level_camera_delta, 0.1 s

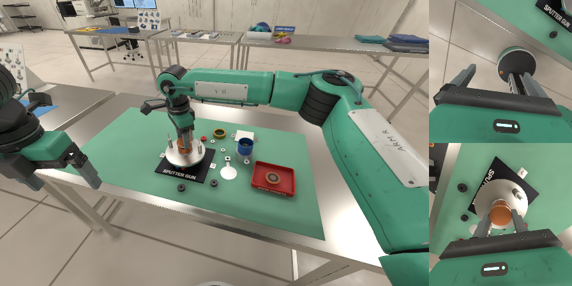R -108 392 441, 0 100 -1, -50 1 86, 50. L -306 296 199, 0 100 0, 100 0 3, 110. Camera 503, 0 68 74, 100 0 0

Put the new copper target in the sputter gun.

R499501501500500500490 L500500500500500500500
